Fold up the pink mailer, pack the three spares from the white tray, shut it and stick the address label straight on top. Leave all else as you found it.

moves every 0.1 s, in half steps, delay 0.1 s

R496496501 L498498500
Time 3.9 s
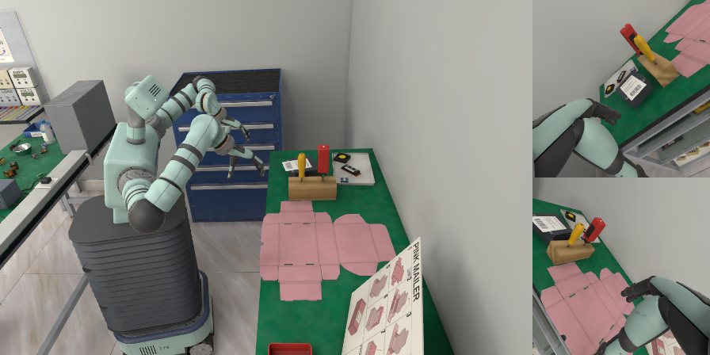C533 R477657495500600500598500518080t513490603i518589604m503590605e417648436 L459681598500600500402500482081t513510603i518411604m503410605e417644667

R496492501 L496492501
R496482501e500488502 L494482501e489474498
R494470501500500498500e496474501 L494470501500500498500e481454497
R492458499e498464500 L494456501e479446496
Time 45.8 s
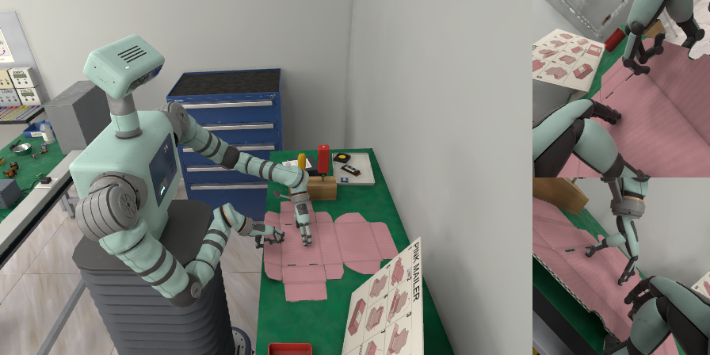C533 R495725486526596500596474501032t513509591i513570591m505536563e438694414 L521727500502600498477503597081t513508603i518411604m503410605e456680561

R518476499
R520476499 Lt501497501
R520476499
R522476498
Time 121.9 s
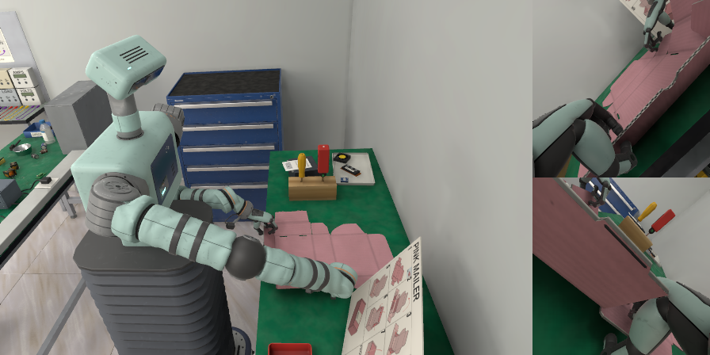C533 R540728442502599513515487598031t513509591i513569592m505537562e483646394 L493723498525597499403525502000t515473590i516459590m506462553e396697536

R497478519
R499472516
R499468520
R498470525
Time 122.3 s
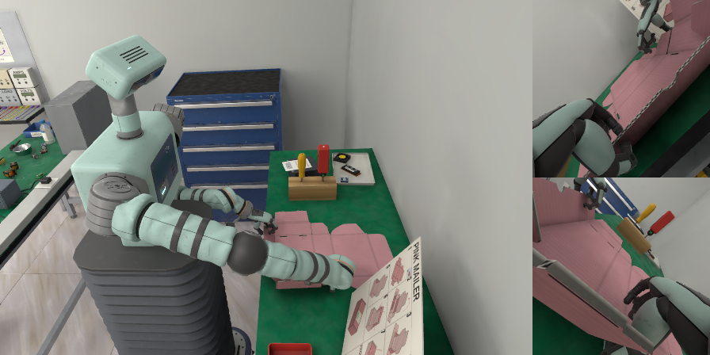C533 R540724447502599512515488598031t513509591i513569592m505537562e484642394 L493723498525597499403525502000t515473590i516459590m506462553e396697536

R497474531
R498480533
R496482535
R496488537
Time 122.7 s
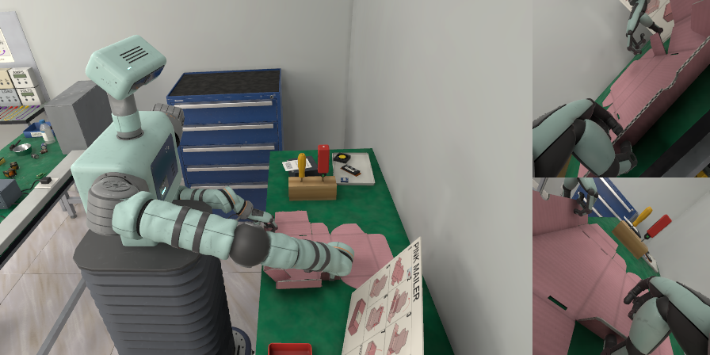C533 R540719453502599512515487598031t513509591i513569592m505537562e485638396 L493723498525597499403525502000t515473590i516459590m506462553e396697536

R497494539
R498498537
R496504537
R498510535
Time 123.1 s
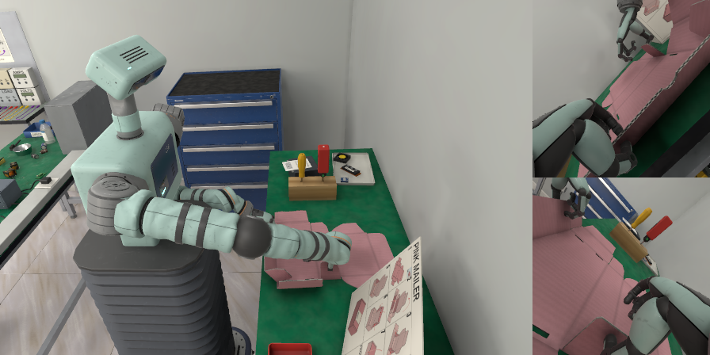C533 R540719462502599512515488598031t513509591i513569592m505537562e486639403 L493723498525597499403525502000t515473590i516459590m506462553e396697536

R497518531
R497524527
R498528523 Li501507497
R498510514
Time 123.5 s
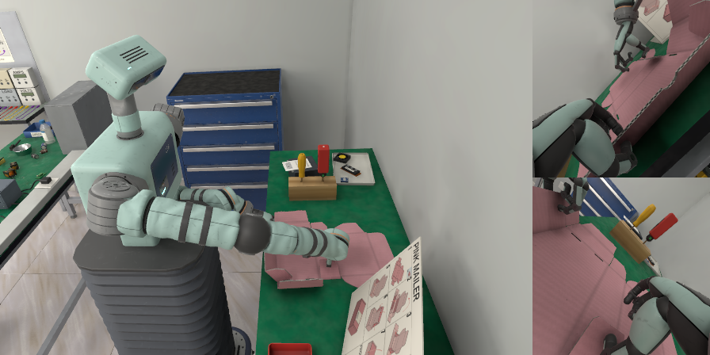C533 R540723468502599512515487598031t513509591i513569592m505537562e485643409 L493723498525597499403525502000t515473590i516459590m506462553e396697536

R497464507
R492430501498502498500
R475424496496506501500
R452438492494510503500
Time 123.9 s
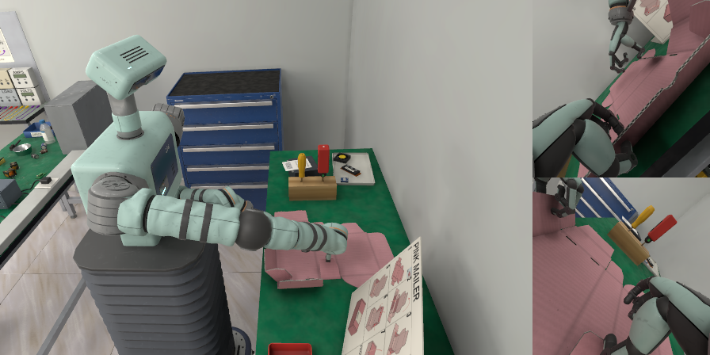C533 R539717470502599512515488598031t513509591i513569592m505537562e487637408 L493723498525597499403525502000t515473590i517459591m506462553e396697536

R429460490490514504500
R417474488489518504500
R412478487489520504500
R425482489489516504500
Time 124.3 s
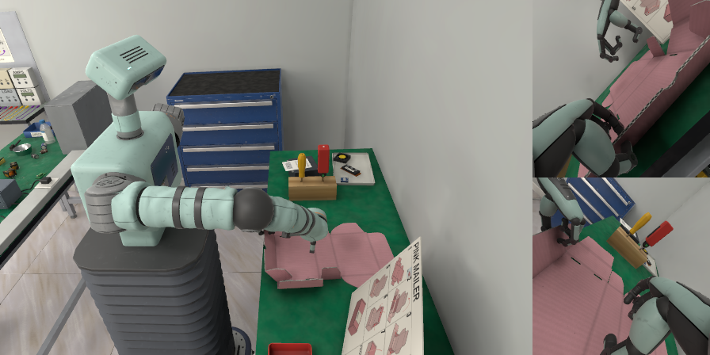C533 R526708469502600505526495596031t513509591i513569592m505537562e488617401 L493723498525597499403525502000t515473590i517459591m506462553e396697536

R460490493492508503500
hold
L500500500502500502500
hold
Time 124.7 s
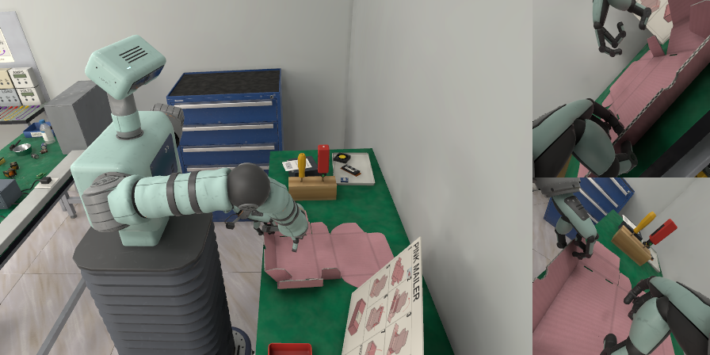C533 R516706467500600500534500594031t513509591i513569592m505537562e488607403 L493723498525597499403525502000t515473590i517459591m506462553e396697536

L498500500500500500500
hold
hold
Ri500501500
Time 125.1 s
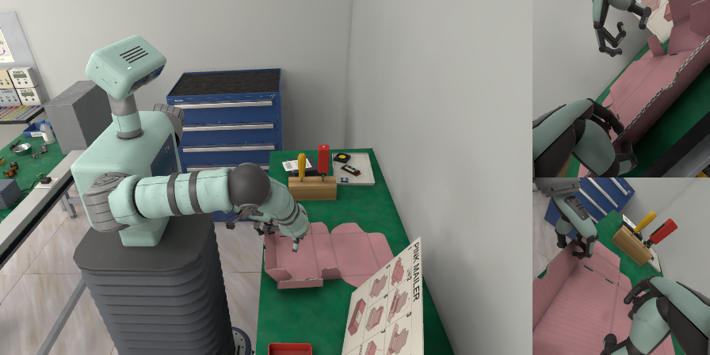C533 R516706467500600500533500594031t513509591i513569592m505537562e488607403 L493723498525597499403525501000t515473590i517459591m506462553e396697535

Rt501498505i500504506m500500507
Rt503492510i501511511m499506523
Rt501485511i503516511m498528538
Rt500485507i504513506m499548534
Rt499489503i504505502m499540520
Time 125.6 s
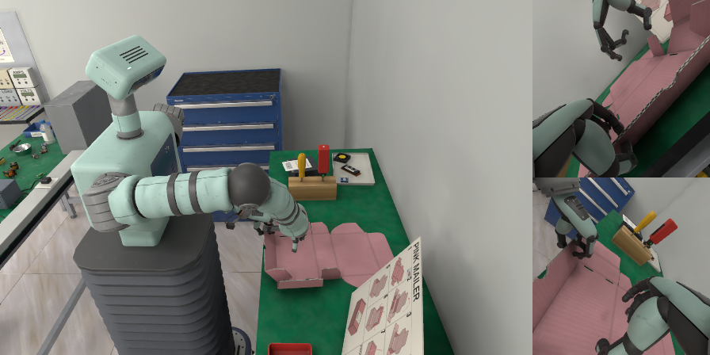C533 R516706467500600500533500594048t515501601i514582603m504543586e488607403 L493723498525597499403525501000t515473590i517459591m506462553e396697535

Rt499494500i502502500m500526504
Rt499498500m500513500
Rt499499500
hold
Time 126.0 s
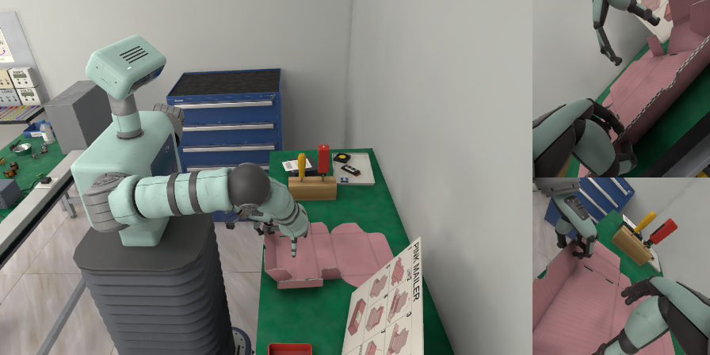C533 R516706467500600500533500594080t513490603i517588604m503585605e488607403 L493723498525597499403525501000t515473590i517459591m506462553e396697535

hold
L498498500500500500500
hold
hold
hold
